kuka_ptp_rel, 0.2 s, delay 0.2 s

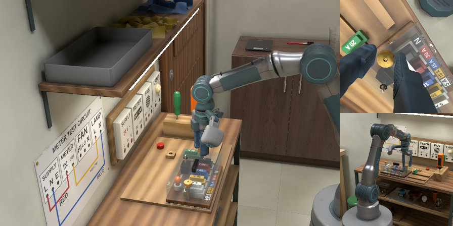R joints 21 20 94 0 66 -36, 537 -189 102, 0 0 -100, -26 97 0, 34. Torso joints 26. Base. Camera 740 1211 984, -5 -89 -45, -100 8 -4

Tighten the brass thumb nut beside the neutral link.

PTP_REL {A1 0.84, A2 -0.17, A3 0.22, A4 0.43, A5 -0.03, A6 -25.22}
